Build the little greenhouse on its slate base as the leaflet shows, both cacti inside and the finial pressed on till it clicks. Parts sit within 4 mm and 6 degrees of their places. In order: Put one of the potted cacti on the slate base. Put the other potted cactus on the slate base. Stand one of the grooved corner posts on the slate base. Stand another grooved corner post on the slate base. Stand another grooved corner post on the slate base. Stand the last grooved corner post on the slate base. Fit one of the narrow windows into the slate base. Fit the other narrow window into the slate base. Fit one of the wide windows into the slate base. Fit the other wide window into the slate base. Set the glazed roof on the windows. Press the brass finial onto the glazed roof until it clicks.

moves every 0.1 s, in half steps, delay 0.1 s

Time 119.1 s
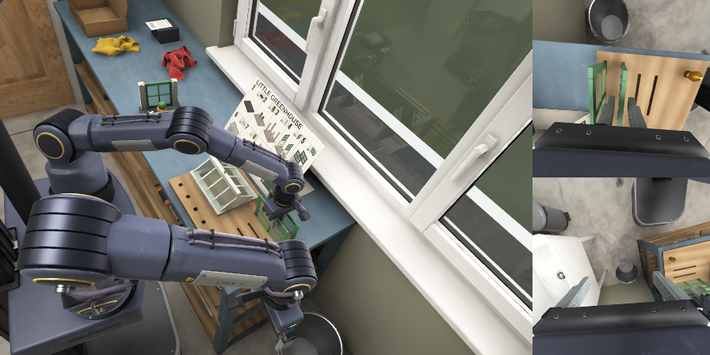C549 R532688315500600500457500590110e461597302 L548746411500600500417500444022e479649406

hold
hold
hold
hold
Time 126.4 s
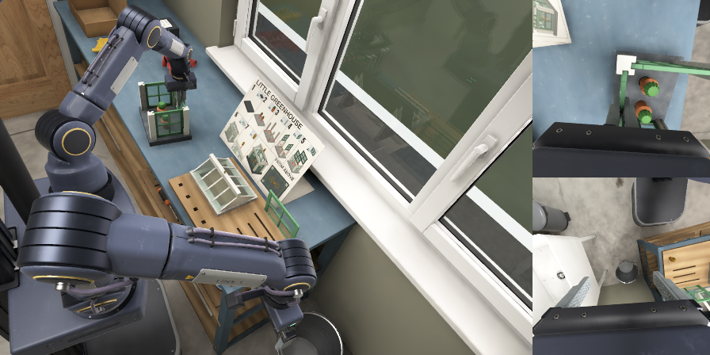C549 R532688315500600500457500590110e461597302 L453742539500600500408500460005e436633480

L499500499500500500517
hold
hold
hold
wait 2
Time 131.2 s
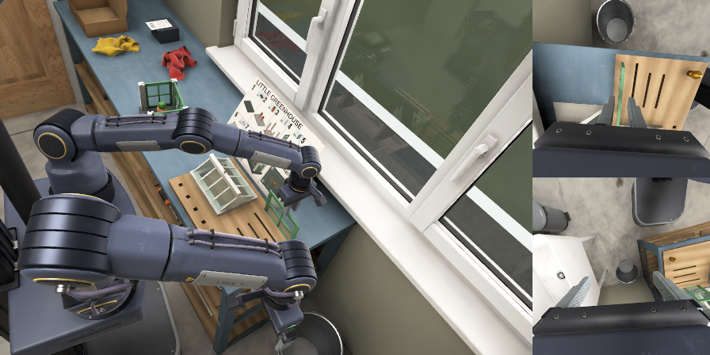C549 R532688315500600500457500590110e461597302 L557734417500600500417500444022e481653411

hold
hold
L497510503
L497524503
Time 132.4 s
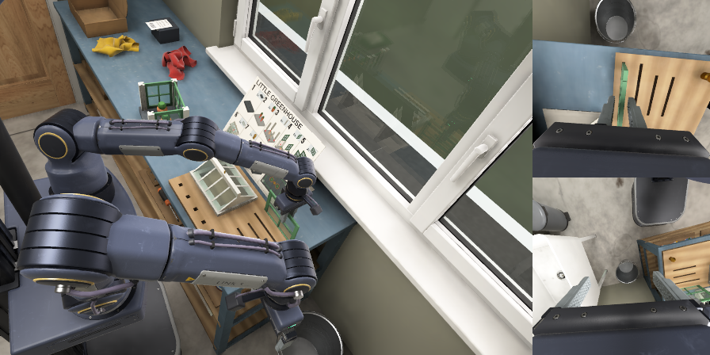C549 R532688315500600500457500590110e461597302 L557746418500600500417500444022e483660412

hold
hold
hold
hold
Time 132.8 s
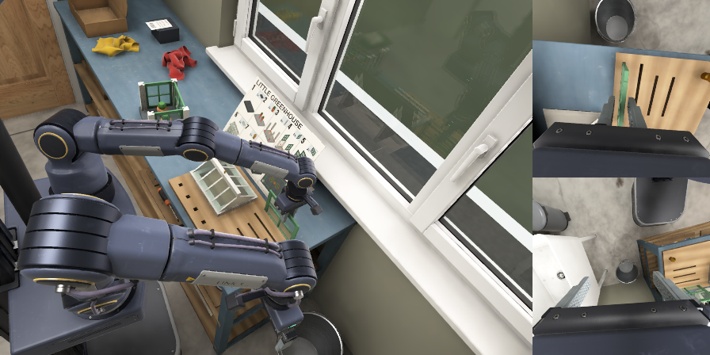C549 R532688315500600500457500590110e461597302 L557746418500600500417500444010e483661412

hold
L497498500
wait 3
L497476500
L496450501
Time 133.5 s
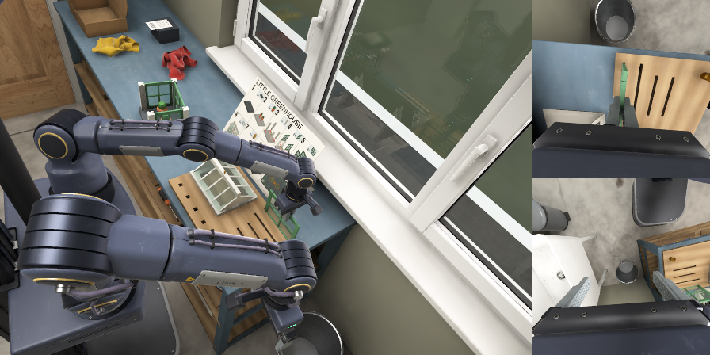C549 R532688315500600500457500590110e461597302 L557746418500600500417500444005e483660412

L490422507
L479408515
L463406528500502500500
L447418540e462410504
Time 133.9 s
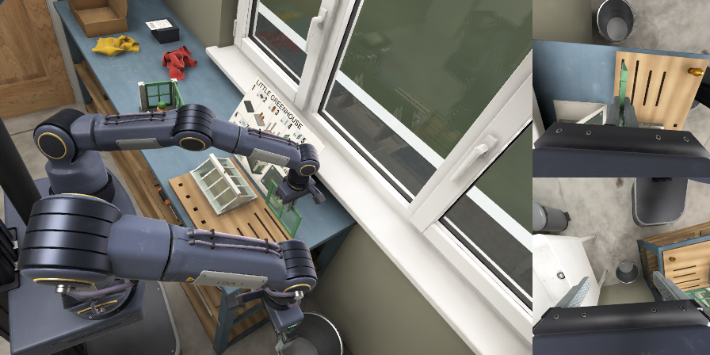C549 R532688315500600500457500590110e461597302 L554729420500600500417500444005e478644412

L431438553500502500500e455412508
L423460561500504500500e453422518
L416472568
L413480568501502501500
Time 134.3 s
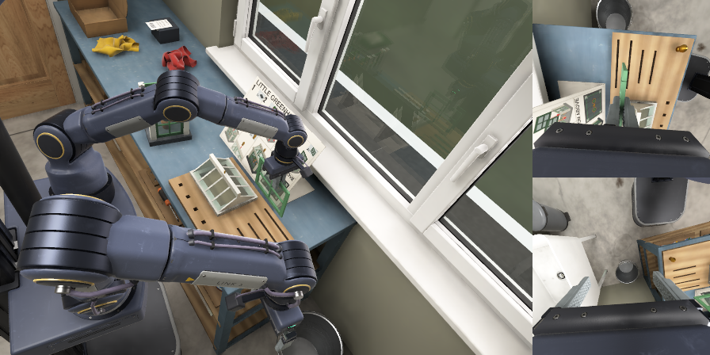C549 R532688315500600500457500590110e461598302 L540717432501600500416501446005e467625416

L413486568501504501500
L413486568
L413486568499502501500
L414486567499504501500
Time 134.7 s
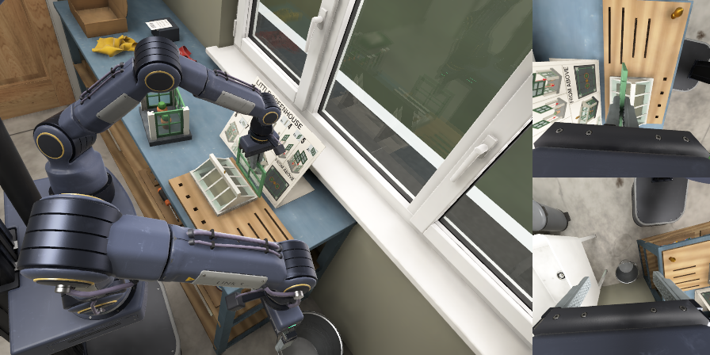C549 R532688315500600500457500590110e461598302 L521714447501600500414501448005e456614423

L414486570501504501500
L416486568
L411486570500502500500
L413486568500504500500
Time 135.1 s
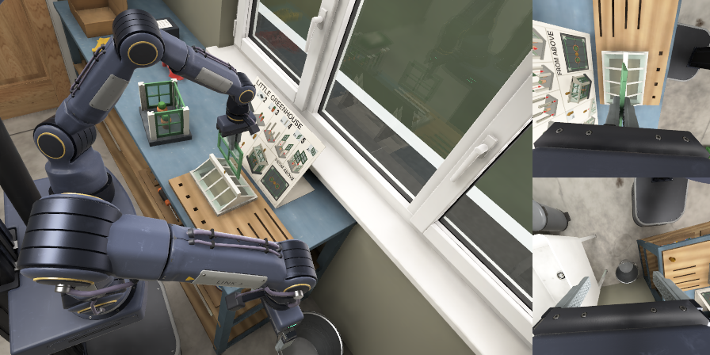C549 R532688315500600500457500590110e461598302 L502711462500600500413500450005e445606431

L414486567
L414486567501504501500
L413486568
L414486567500504500500
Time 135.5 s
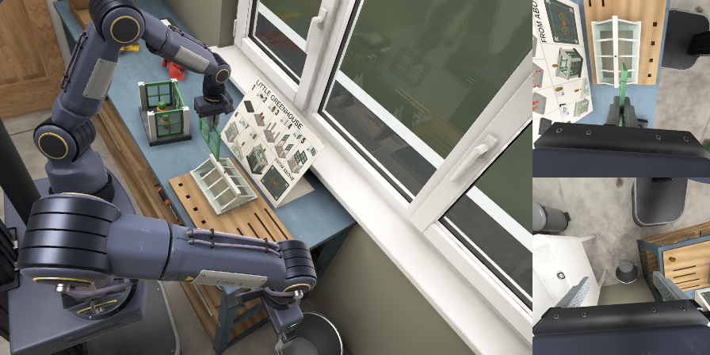C549 R532688315500600500457500590110e461598302 L484709476500600500412501453005e433602439

L413486568
L417486567500502500500
L414486567501504501500
L414486567
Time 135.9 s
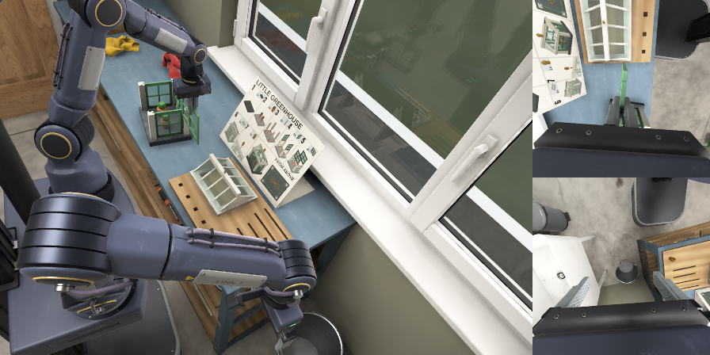C549 R532688315500600500457500590110e461598302 L466706492501600500411501455005e422600445

L414486567500502500500
L414486567500504500500
L414486567
L416486568501502501500
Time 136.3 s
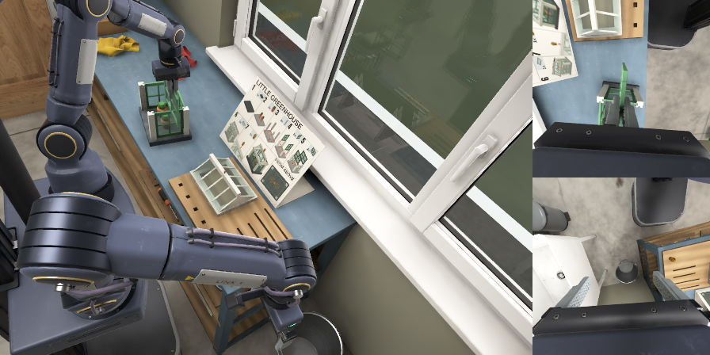C549 R532688315500600500457500590110e461598302 L447703507501600500409501458005e415600450

L414486567501504501500
L417488564
L421498560500502500500
L434512550500502500500
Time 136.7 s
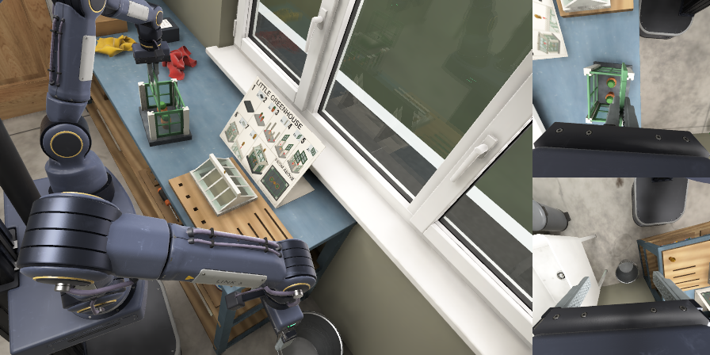C549 R532688315500600500457500590110e461598302 L429701521500600500409501459005e413603456

L463528528
L487534510
L499522499
hold
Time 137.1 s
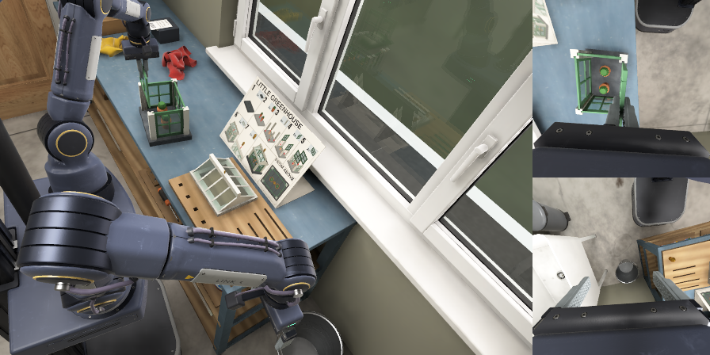C549 R532688315500600500457500590110e461598302 L422707527500600500408500460005e415606461

hold
L499498499
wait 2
L500500497
L500500494
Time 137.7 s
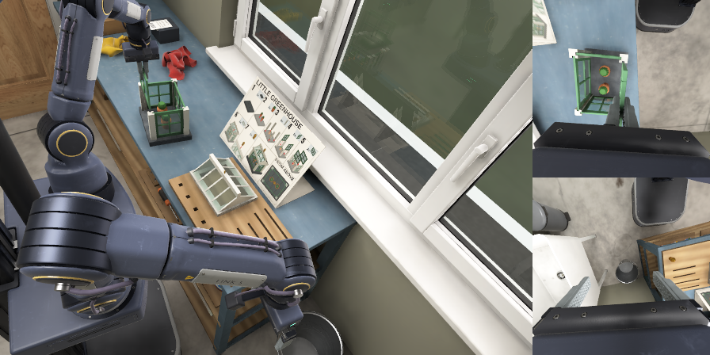C549 R532688315500600500457500590110e461598302 L422707527500600500408500460005e415606461

hold
L499498499
hold
hold
L499500499500502500500
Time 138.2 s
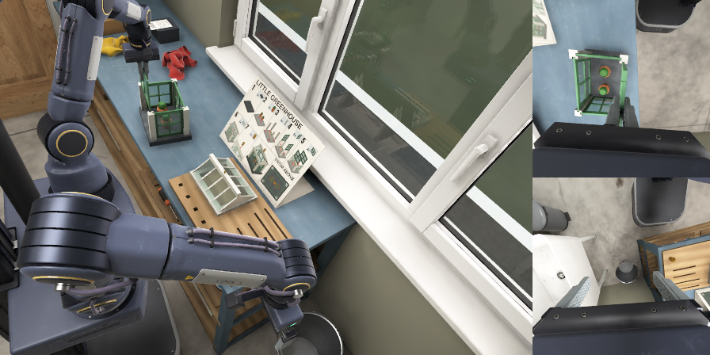C549 R532688315500600500457500590110e461598302 L423707526500600500408500460005e415606461

L499504499
L499508499
L497508497
L499506499
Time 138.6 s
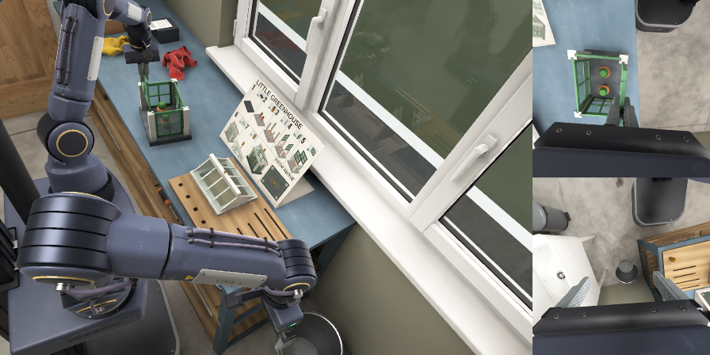C549 R532688315500600500457500590110e461598302 L423709526500600500408500461005e415606462

L499506499
L499506499
L499506499
L499504499
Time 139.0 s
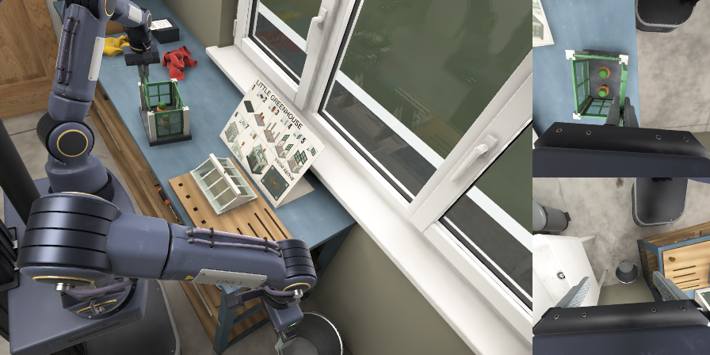C549 R532688315500600500457500590110e461598302 L423711526500600500408500461005e416607462

hold
L497500500
hold
L499498499
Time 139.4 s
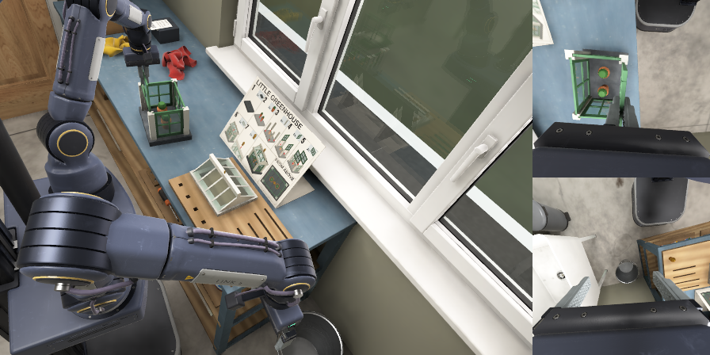C549 R532688315500600500457500590110e461598302 L423711526500600500408500461005e416607463

L499508499
L499524499
L499544499
L499562499
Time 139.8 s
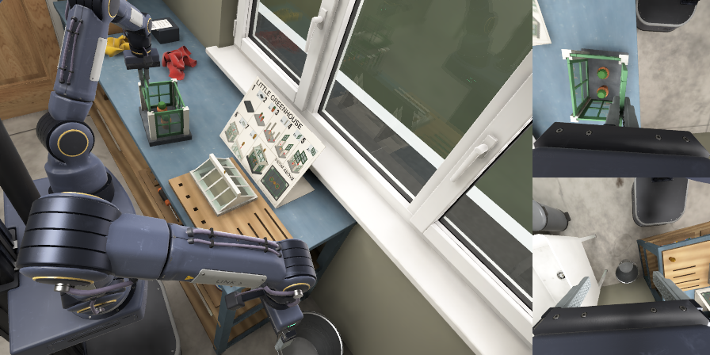C549 R532688315500600500457500590110e461598302 L423717526500600500408500461005e418609465

L499572499
L499576499
L499572499
L499564499
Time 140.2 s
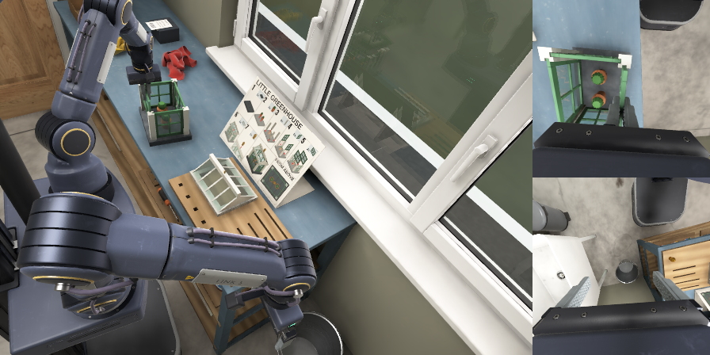C549 R532688315500600500457500590110e461598302 L423734526500600500408500461005e422617473

L499550499
L497534497
L499516499
L500506497
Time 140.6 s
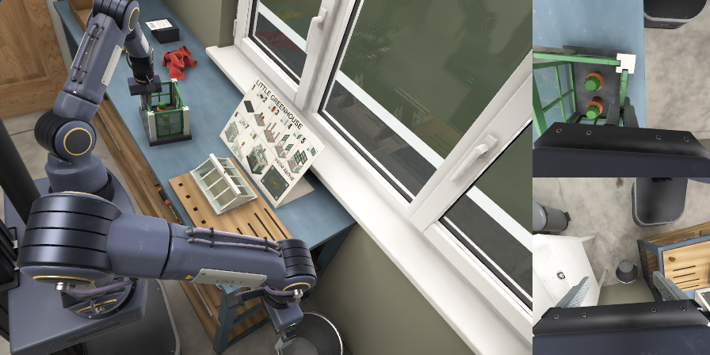C549 R532688315500600500457500590110e461598302 L423742526500600500408500461005e424622477

hold
R499500499
hold
L499498499
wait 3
L499498499500500500517
hold
hold
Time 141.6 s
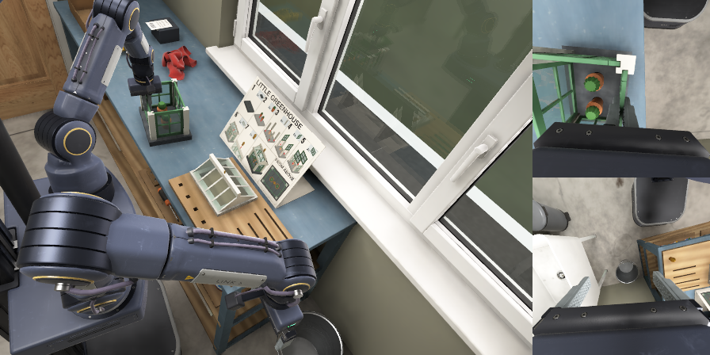C549 R532688315500600500457500590110e461598302 L423742526500600500408500461005e424622477

hold
hold
hold
L499492499
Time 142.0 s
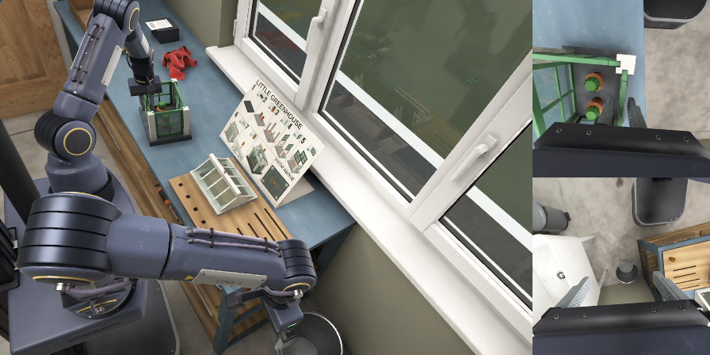C549 R532688315500600500457500590110e461598302 L423742526500600500408500461022e424622477

L499472499
L507448493500498500508
L521426479
L541426462500498500500
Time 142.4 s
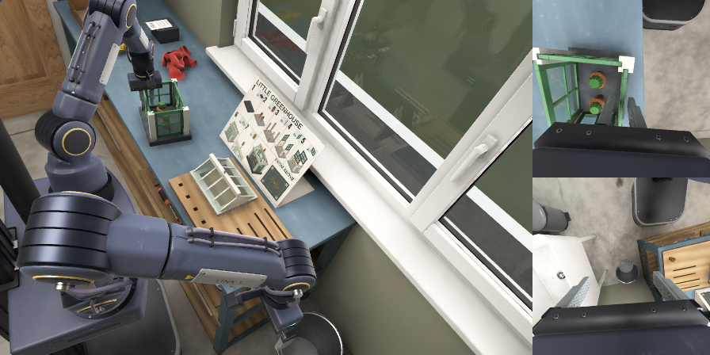C549 R532688315500600500457500590110e461598302 L425732525500600500408500460022e423616471

L563458444500496500500
L579490432500494500500
L584504429500494500500
L583508430500494500500
